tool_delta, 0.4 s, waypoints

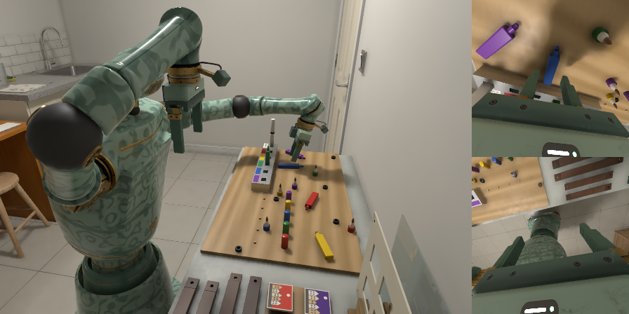R -103 249 623, 0 100 0, -21 0 -98, 110. L 226 525 1099, -26 97 0, -4 -1 -100, 42. Base. Camera 590, 0 43 90, 100 1 0

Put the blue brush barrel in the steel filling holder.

R500500500 L503500507500500500500 B500500500
